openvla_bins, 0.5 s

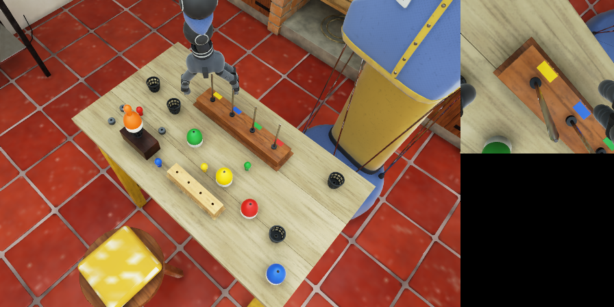R -62 -213 1117, 7 39 92, 100 -7 -5, 134, tips 0 -80 177, 15 77 178, -15 77 178. Base. Camera 992, 2 -47 -88

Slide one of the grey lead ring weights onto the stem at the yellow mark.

105 98 152 123 122 131 166 128 138 128 128 112 128 128 112 128 128 128 128
